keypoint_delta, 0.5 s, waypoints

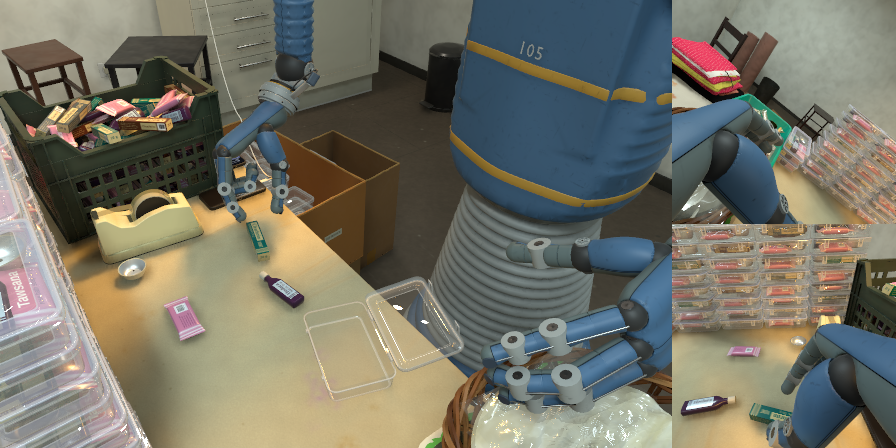R -164 620 885, 19 85 -50, -94 0 -34, 29, tips 26 36 198, 27 113 200, 11 70 120, -18 65 107. L 210 441 435, -85 40 35, 36 -4 93, 154, tips 26 17 196, 37 -167 199, 7 -168 200, -22 -169 194. Camera 703, 0 60 80, 100 0 0

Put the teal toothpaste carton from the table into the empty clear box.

R493523510487499495513499504t501508498i501493499m500500498r500500498 L500500500500500500500500500
